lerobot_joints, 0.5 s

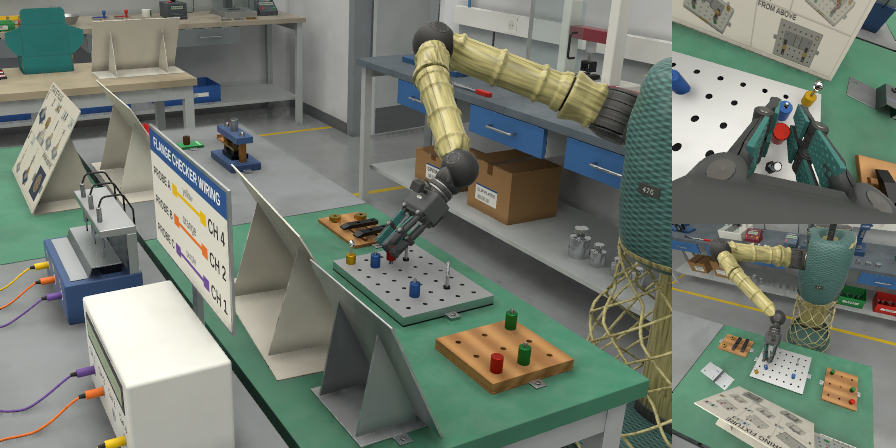R joints 118 44 50 120 41 58 101, 809 -186 72, 76 -3 -65, -6 -100 -2, 20. Torso joints 569. Camera 1745 1141 753, -48 -80 -37, -86 51 1
{"j1.pos": 118.1, "j2.pos": 43.6, "j3.pos": 49.6, "j4.pos": 119.8, "j5.pos": 41.2, "j6.pos": 58.0, "j7.pos": 100.9, "grip.pos": 18, "t1.pos": 569.5}

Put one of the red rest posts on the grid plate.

{"j1.pos": 117.2, "j2.pos": 43.4, "j3.pos": 49.4, "j4.pos": 119.6, "j5.pos": 40.0, "j6.pos": 58.0, "j7.pos": 101.6, "grip.pos": 0, "t1.pos": 569.5}
